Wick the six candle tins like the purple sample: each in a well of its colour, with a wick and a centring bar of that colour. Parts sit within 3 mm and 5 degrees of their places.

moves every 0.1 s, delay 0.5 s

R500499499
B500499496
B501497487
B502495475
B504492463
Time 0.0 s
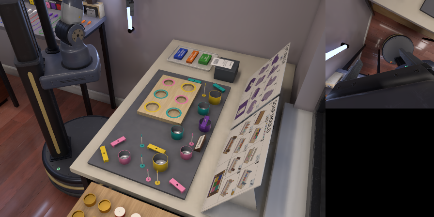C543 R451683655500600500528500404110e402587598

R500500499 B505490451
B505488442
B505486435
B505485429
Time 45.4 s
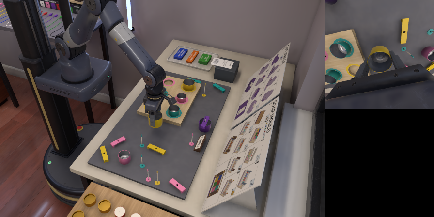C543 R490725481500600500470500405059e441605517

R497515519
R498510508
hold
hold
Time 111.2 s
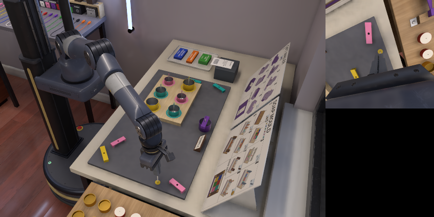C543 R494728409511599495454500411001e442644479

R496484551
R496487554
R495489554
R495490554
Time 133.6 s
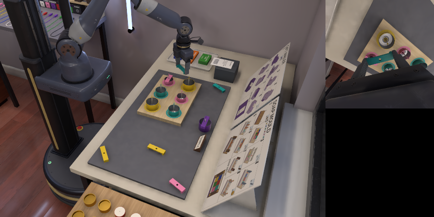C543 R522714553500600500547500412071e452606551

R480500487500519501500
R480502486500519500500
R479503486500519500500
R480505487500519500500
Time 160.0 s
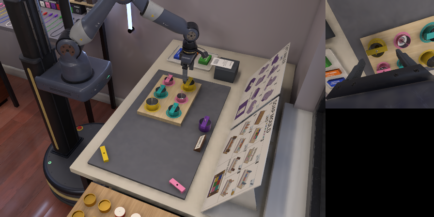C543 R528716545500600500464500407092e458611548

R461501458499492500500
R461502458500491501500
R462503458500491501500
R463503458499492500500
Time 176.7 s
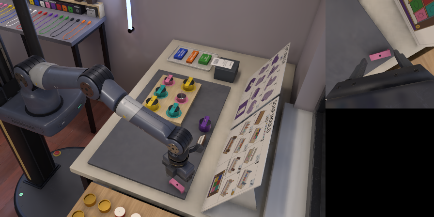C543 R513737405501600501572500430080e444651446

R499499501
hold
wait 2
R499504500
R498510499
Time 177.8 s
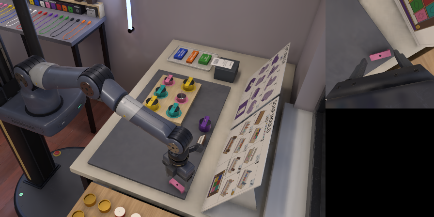C543 R513738405501600501572500430080e444652446

hold
R499500500500500500480
hold
hold
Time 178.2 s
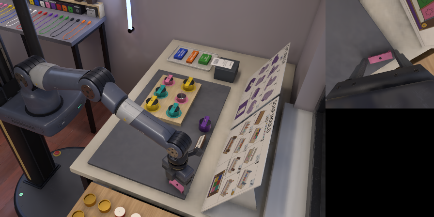C543 R512742405501600501572500430080e444654446

hold
hold
hold
R500489503500501500500
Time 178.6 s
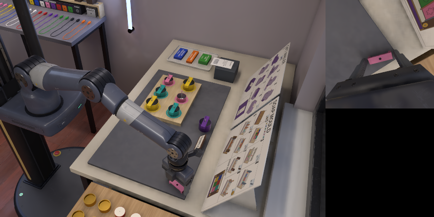C543 R512742404501600501572500430076e444655446

R500479507500502500500
R500476518500505500500
R501478531500509500500
R503480542500512500500
R503483548501513500500
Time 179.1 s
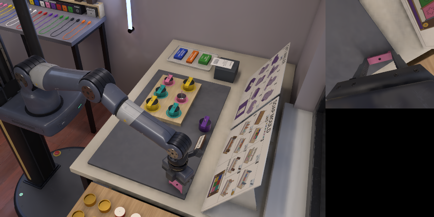C543 R512741405501600501571500430065e444654446

R503485551501514500500
R504486552500514500500
R504488551500514500500
R503490551501514500500
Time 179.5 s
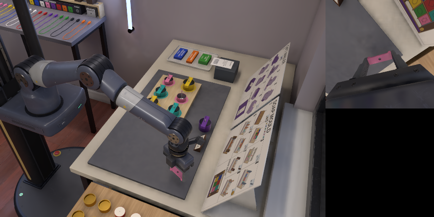C543 R513732417501600501562500422065e443641453

R503490552501514500500
R504490552501515500500
R503491551500515500500
R503492551500514500500
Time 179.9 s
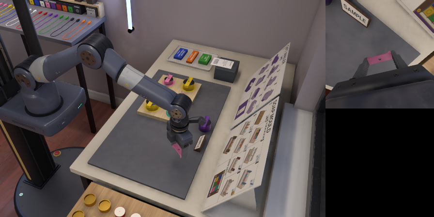C543 R515726439502600500544499410065e443630465

R503491552501514500500
R503492552501515500500
R503493552501515500500
R503493551500514500500
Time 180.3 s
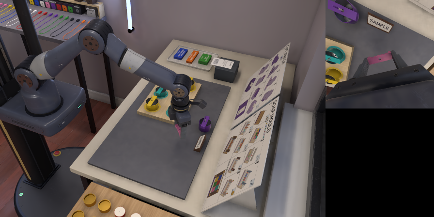C543 R517722462502600500523500403065e442624477

R504493552500515500500
R504495552501515500500
R503497552501515500500
R503498550500514500500
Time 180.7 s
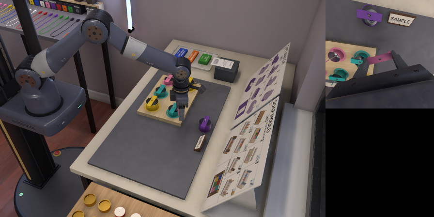C543 R518719485502600500501500400065e442621489

R503502547500513500500
R502507541501511500500
R501511526501508499500
R500513512
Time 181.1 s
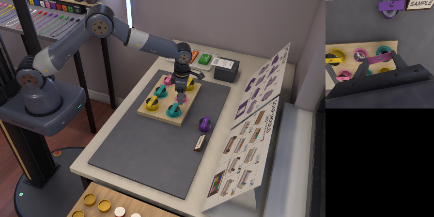C543 R520718505501600500482500402065e443622498

R499509503
hold
hold
hold
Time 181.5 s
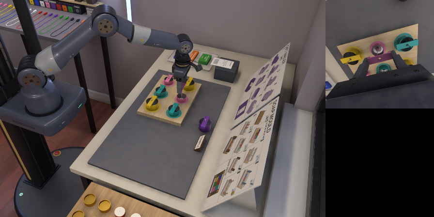C543 R521720525501600499463500407065e444628509

hold
hold
hold
hold
R499499500
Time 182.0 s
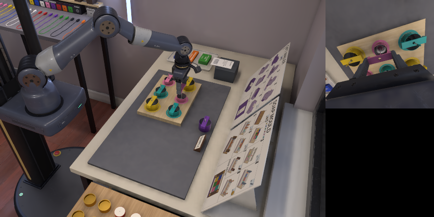C543 R521723526502600500463500407065e445629510

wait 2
R499499499500501500500
R500499497
R501500496
R500502497
R499504499
R499505500
R499504500
R499504500
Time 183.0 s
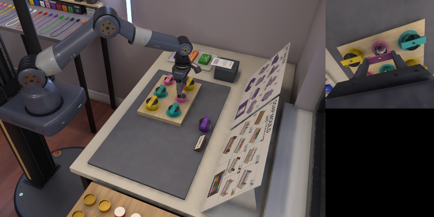C543 R522723525502600500462500408065e445629510

R499504499
R499504499
R498504499
R498504500
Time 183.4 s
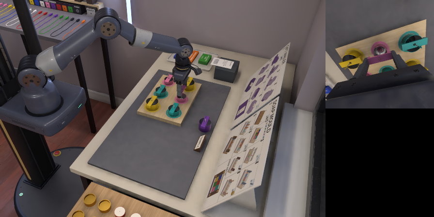C543 R522725525502600500462500408065e446630510

R499504500
R499504500
R499504499
R499504499
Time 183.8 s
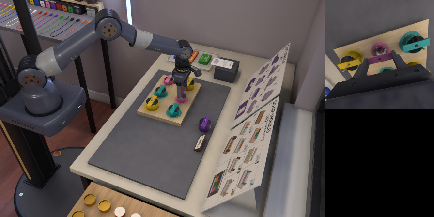C543 R522728525502600500462500408065e446631510

R499505500
R499505500
R499504500
R499504499
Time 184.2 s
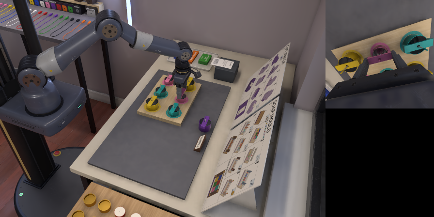C543 R522730525502600500462500408065e447632510

R499503499
R499502499
R499501500
hold
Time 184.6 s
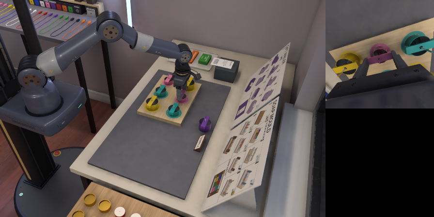C543 R522732525502600500462500408065e448634510

hold
hold
R499499499500500500511
hold
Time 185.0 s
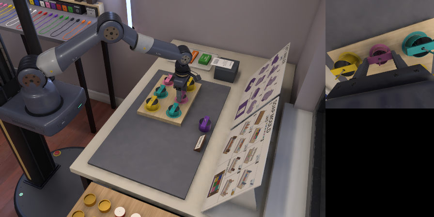C543 R522734525502600500462500408065e448635510

hold
hold
hold
hold
R498490500
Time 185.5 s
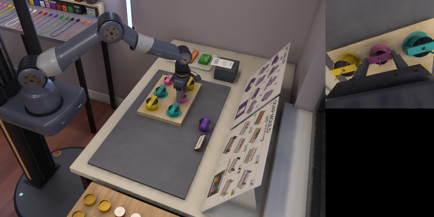C543 R522734525502600500462500408071e448635510

R498480500
R499471500
R498465500500500500534
R494459502
R487456504
R480457507
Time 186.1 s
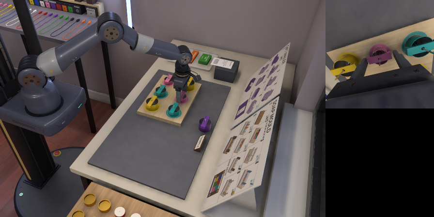C543 R522733525501600500462500408076e448634510

R475464509
R478475509
R484485506
R492493503
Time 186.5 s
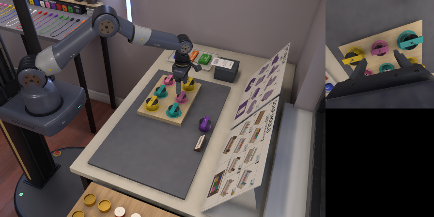C543 R521718526502600500462500408085e444626509

hold
R499499499
hold
hold
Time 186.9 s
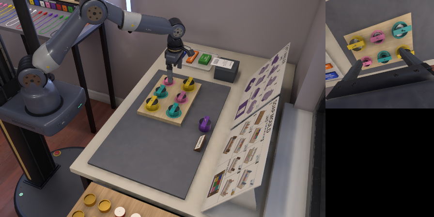C543 R512703529502600500462500408110e434614510

hold
hold
hold
hold
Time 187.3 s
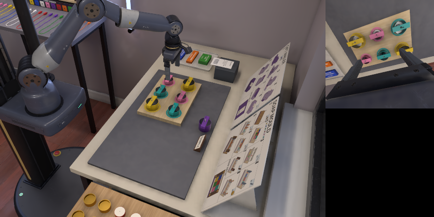C543 R510702530502600499462500408110e433613510

hold
hold
hold
hold
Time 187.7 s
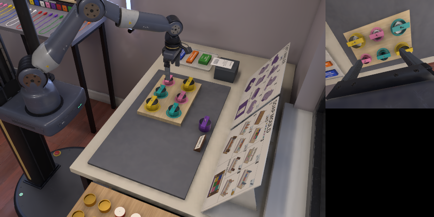C543 R510702530502600499462500408110e433613510

hold
hold
hold
hold
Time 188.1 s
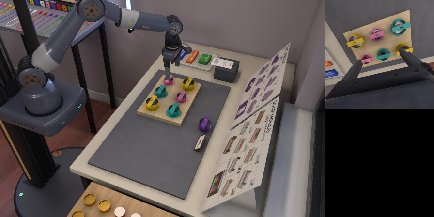C543 R510702530502600499462500408110e433613510

done
